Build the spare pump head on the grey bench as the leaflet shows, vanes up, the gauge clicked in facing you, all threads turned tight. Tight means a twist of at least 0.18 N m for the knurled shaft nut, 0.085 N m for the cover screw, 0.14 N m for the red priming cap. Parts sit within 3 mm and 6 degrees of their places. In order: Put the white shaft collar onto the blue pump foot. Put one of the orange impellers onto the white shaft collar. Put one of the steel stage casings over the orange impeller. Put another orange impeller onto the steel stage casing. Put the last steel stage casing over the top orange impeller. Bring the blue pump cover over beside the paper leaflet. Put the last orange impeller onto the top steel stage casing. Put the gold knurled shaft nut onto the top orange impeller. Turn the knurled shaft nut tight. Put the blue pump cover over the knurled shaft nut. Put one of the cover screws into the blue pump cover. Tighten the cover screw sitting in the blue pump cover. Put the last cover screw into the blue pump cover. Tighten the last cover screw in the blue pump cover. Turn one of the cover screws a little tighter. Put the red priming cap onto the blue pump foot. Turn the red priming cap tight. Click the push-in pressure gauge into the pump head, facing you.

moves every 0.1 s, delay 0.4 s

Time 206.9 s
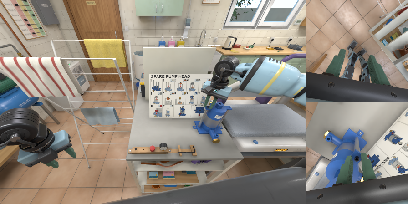C541 R574600353500600500411500545019e624548292 L416614291500600500580500560048e359562240 E492540

R500499500500476500500
hold
R500500500
hold
R500500500500511500481
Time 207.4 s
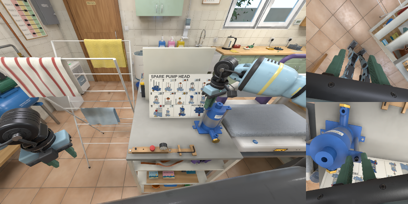C541 R574601354500600500414500449019e623549293 L416614292500600500580500560048e359562240 E492540

R500500500500534500500
R500500500500552500500e500497500
R499500500500557500500
R499500500500557500500
R499500500500558500500
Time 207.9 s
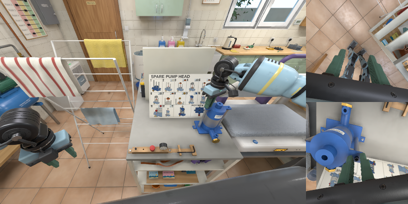C541 R574601354500600500402500481009e623549293 L416614292500600500580500560048e359562240 E492540

R499500500500558500500e500497500
R499500500500558500500
R499500500500558500500
R499500500500557500500
R499500500500557500500
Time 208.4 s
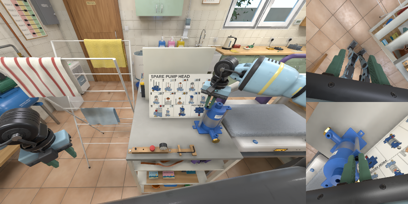C541 R574601354500600500430500571009e623548293 L416614292500600500580500560048e359562240 E492540

R499500500500558500500e500497499
R499500500500559500500
R499500500500559501500
R499500500500558501500
R499500500500558500500e500497500
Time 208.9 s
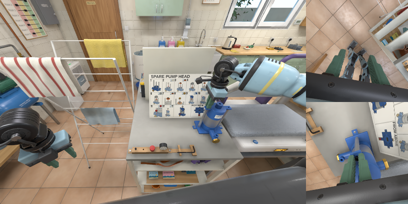C541 R574601354500600500531500595009e623548293 L416614292500600500580500560048e359562240 E492540

R499500500500559500500
R499500500500558500500
R499500500500557500500
R499500500500557501500
R499500500500558501500e500497500
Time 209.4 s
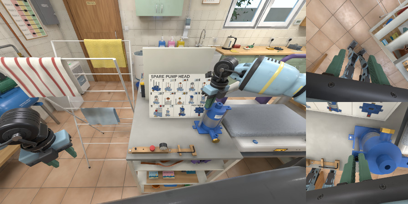C541 R574601354500600500600500503009e623547293 L416614292500600500580500560048e359562240 E492540

R499500500500559500500
R499500500500559500500
R499500500500557500500
R499500500500556500500e500498500
R499500500500557501500
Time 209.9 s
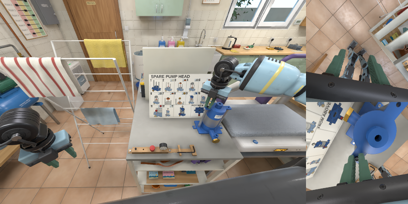C541 R574601354500600500558500419009e623546293 L416614292500600500580500560048e359562240 E492540

R499500500500550501510
R499500500500510500500
R500501500500466500500
R501501500500445500500e500499499
R501500500500441500500
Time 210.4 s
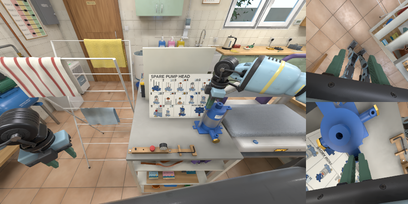C541 R574600353500600500458500409019e623546292 L416614292500600500580500560048e359562240 E492540

R500499500500441500500
R500501499500441500500
R500499500500442500500
R501500500500443500500e500498500
R500500500500443500500
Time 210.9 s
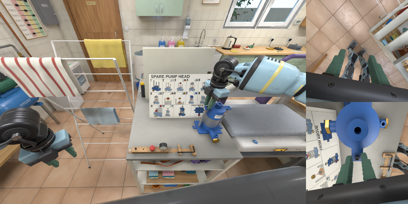C541 R574601354500600500546500411019e623547293 L416614292500600500580500560048e359562241 E492540

R500499500501442500500
R500500500501441500500
R500501500500441500500
R500500500500442500500e500499500
R500499500500441500500
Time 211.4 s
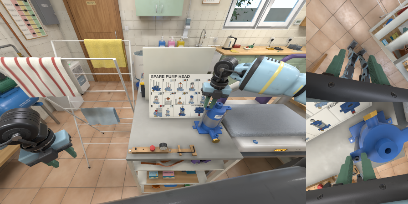C541 R574601354500600500600500500019e623547293 L416614292500600500580500560048e359562240 E492540

R500499500500441500500
R500501500500441500500
R500500500500441500500
R500500500500442500500e500498500
R500500500500442500500
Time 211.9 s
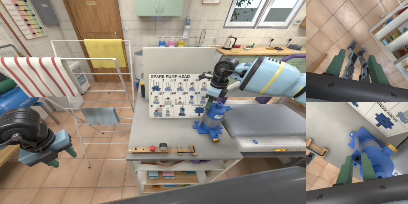C541 R574601354500600500534500594019e624548293 L416614292500600500580500560048e359562240 E492540

R500500500500443500500
R500500500500443500500
R500500500500442500500
R500500500500441500500e499498501
R500500500500441500500
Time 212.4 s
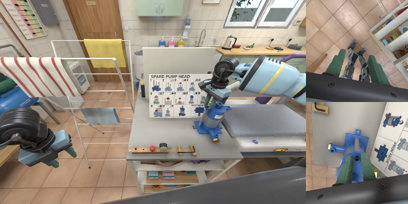C541 R574601353500600500432500573019e624548293 L416614292500600500580500560048e359562240 E492540

R500500500500441500500
R500500500500443500500
R500500500500461500500
hold
hold
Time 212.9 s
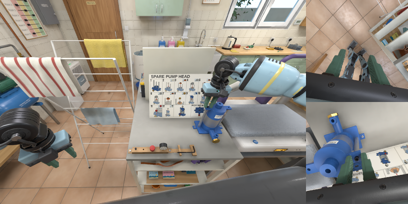C541 R574601353500600500404500471019e624548293 L416614292500600500580500560048e359562240 E492540

R500500500500500500500
hold
R500500500500502500481
R500500500500520500500
R500500500500543500500e500496500
R499500500500556500500
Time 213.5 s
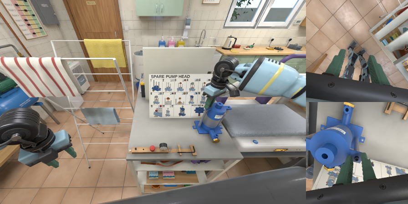C541 R574601353500600500414499449019e623549293 L416614292500600500580500560048e359562240 E492540

R499500500500559500500
R499500500500558500500
R499500500500558500500
R500500500500559500500e500497500
R500500500500559500500
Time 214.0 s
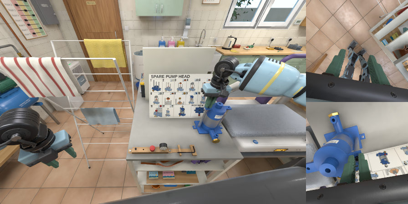C541 R574601353500600500403500523009e623548293 L416614292500600500580500560048e359562240 E492540

R500500500500559500500
R500500500500559500500
R500500500500559500500e499497500
R500500500500559500500
R500500500500559500500
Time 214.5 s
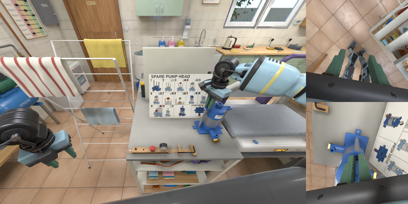C541 R574601353500600500489500599009e624548292 L416614292500600500580500560048e359562240 E492540

R500500500500559500500
R500500500500558500500
R499500499500559500500e500497500
R499500499500559500500
R499500499500559501500
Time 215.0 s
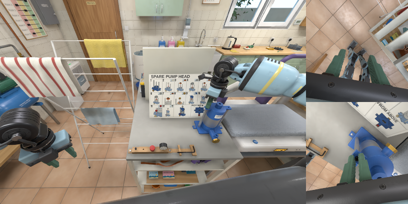C541 R574601354500600500584500554009e623548293 L416614292500600500580500560048e359562240 E492540

R499500499500559501500
R499500499500559500500e500497500
R499500499500558500500
R499500499499558500500
R499500499499559501500
